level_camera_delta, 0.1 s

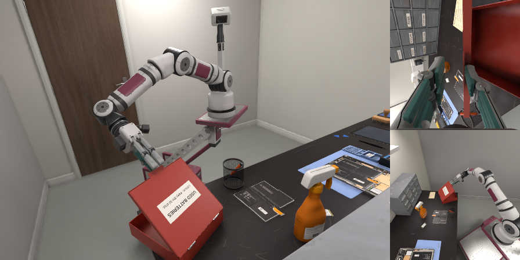R -153 340 564, 65 56 -51, -42 82 38, 30. Camera 1413, -3 38 92, 100 8 0

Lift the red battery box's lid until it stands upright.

R526467479506504504499
